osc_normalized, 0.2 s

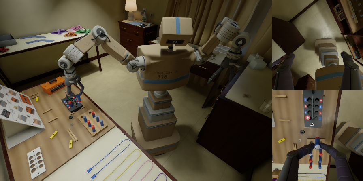R 145 -672 975, 1 1 -100, -51 86 0, 13, tips 0 -15 146, 0 15 146. L 370 173 1114, 0 0 -100, 0 -100 0, 126, tips 0 75 146, 0 -74 147. Base. Camera 867 -479 1556, -74 21 -64, 25 97 2

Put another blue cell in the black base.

[-0.147, -0.193, 0.085, 0.000, 0.000, 0.000, 1.00, 0.000, 0.013, -0.006, 0.000, -0.017, -0.013, 0.002, 0.002, -0.001, 0.000, 0.000, 0.000, -1.00, 0.000, 0.000, 0.000, 0.000, 0.000, 0.000, 0.000, 0.000, 0.000]
